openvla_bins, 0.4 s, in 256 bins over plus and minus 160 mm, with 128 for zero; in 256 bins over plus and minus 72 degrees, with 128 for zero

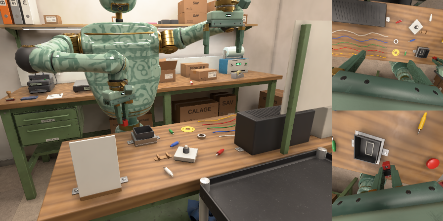R -164 34 762, 5 94 35, -67 29 -68, 17. L 198 -212 699, 3 95 32, -98 9 -18, 110. Camera 361, -3 -95 -32

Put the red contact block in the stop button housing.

178 130 132 138 170 139 0 128 128 128 128 128 128 255
